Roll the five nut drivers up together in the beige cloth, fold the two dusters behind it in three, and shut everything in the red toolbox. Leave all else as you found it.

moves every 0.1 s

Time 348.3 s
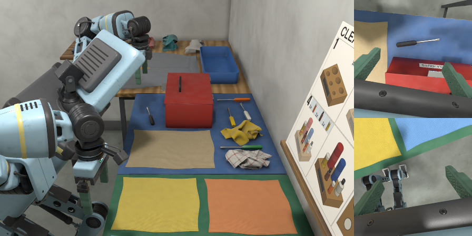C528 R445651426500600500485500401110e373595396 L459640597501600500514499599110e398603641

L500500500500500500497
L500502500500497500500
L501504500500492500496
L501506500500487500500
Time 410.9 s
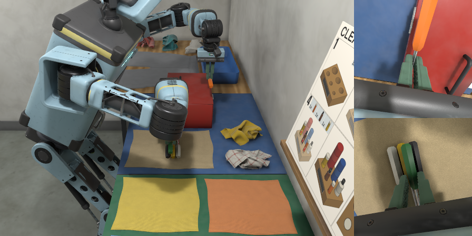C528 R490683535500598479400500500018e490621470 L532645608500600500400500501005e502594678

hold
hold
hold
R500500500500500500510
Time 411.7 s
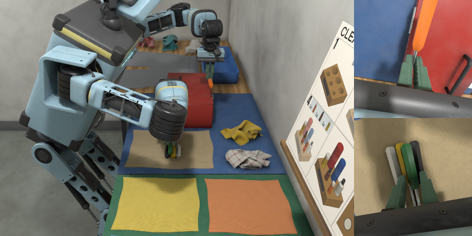C528 R490684535500598479400500501025e489621470 L532645608500600500400500501005e502594678

R500496500
R500492500
R500487500
R500481500500500500504
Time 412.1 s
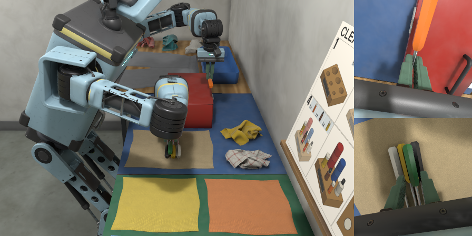C528 R490680535500598479400500501032e490619470 L532645608500600500400500501005e502594678

R500475500e503480500
R500479500e503478500
R500489500
hold
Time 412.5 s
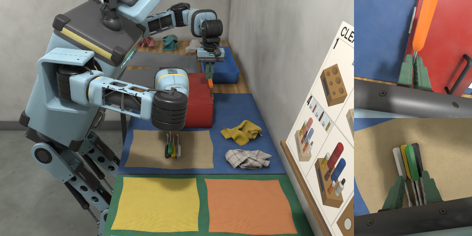C528 R490673535500598479400500500032e491612470 L532645608500600500400500501005e502594678

hold
hold
R506497496501505499500
R512493492502510499503
R516490488503513499500
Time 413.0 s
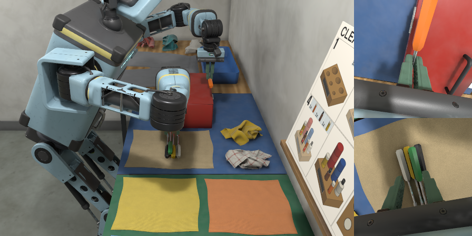C528 R491672534499598480400501505033e489612467 L532645608500600500400500501005e502594678

R518488487504515499500
R520488486504516499500 L500500499
R521488486504517499500 L500500498
R520490486504517499500 L499500497
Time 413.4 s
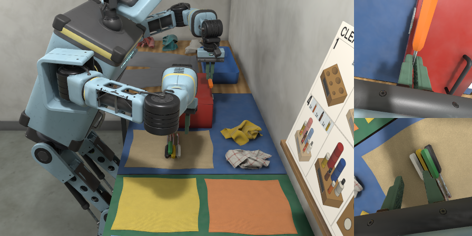C528 R499667528497599486404501528035e485610460 L532645608500600500400500501005e502594678

R519492487503518498500 L498500496
R518494487502518498500 L497500495
R518494488502517498503 L496500494
R518495488503517498500 L496500493
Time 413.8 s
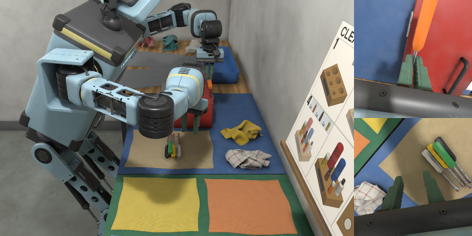C528 R508663521496600492416501555038e481609455 L531645605500600500400500501005e503594677

R517496488502518498500 L496500493
R516498489502518498500 L495500492
R516498490502517498500e496496495 L495500491
R516498489502517498500 L494500490
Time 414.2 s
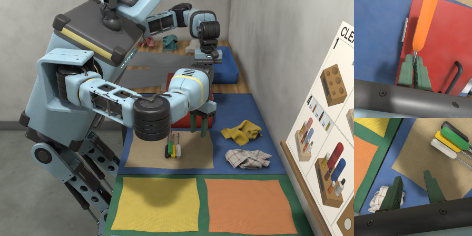C528 R515662517497600496431501573038e479609452 L529646603500600500400500501005e504593675

R516497490501518498500 L494499489
R515498491501518498500 L493500487
R514499492501518498500 L492501485
R514499493501518499500 L490501483
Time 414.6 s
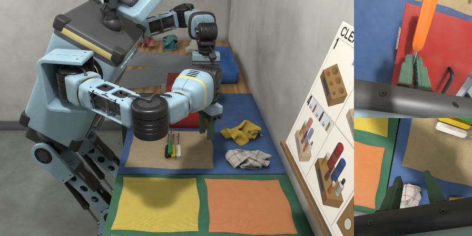C528 R522661512499600498456501590038e478608451 L526646596500600500400500501005e507593671

R513499494501518499503 L489500481
R513499495501517499500 L488501479
R512499496501517499500 L488501477e508495480
R512500497501518499500 L487501475e508494478
